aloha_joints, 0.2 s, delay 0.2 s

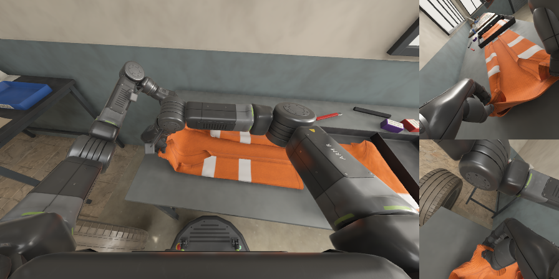R joints 81 1 -86 92 66 -61 21, 384 194 108, -1 -3 -100, 32 95 -3, 2, tips 15 31 124, 22 49 125, 4 47 126, -13 47 122, -27 49 110. L joints 62 22 -29 61 77 -96 -66, 575 168 108, 0 -5 -100, -4 100 -5, 1, tips 15 -46 122, 18 -62 125, 4 -61 125, -13 -56 122, -27 -58 109. Torso joints 278. Base. Head 0 50. Camera 95 2 560, 60 0 -80, 0 -100 0
[1.081, 0.378, -0.511, 1.056, 1.339, -1.667, -1.154, 0.01, 0.015, -0.046, 0.122, 0.018, -0.062, 0.125, 0.004, -0.061, 0.125, -0.013, -0.056, 0.122, -0.027, -0.058, 0.109, 1.410, 0.010, -1.498, 1.598, 1.145, -1.068, 0.371, 0.02, 0.015, 0.031, 0.124, 0.022, 0.049, 0.125, 0.004, 0.047, 0.126, -0.013, 0.047, 0.122, -0.027, 0.049, 0.110, 0.278, 0.000, 0.000, 0.000, 0.002, 0.874]

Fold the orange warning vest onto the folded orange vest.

[1.085, 0.368, -0.512, 1.072, 1.337, -1.669, -1.130, 0.01, 0.022, -0.084, 0.097, 0.020, -0.037, 0.114, 0.005, -0.048, 0.119, -0.013, -0.056, 0.122, -0.027, -0.058, 0.109, 1.418, 0.031, -1.489, 1.628, 1.155, -1.082, 0.374, 0.00, 0.022, 0.075, 0.099, 0.017, 0.022, 0.110, 0.005, 0.034, 0.118, -0.013, 0.048, 0.122, -0.027, 0.049, 0.110, 0.278, 0.000, 0.000, 0.000, 0.003, 0.874]
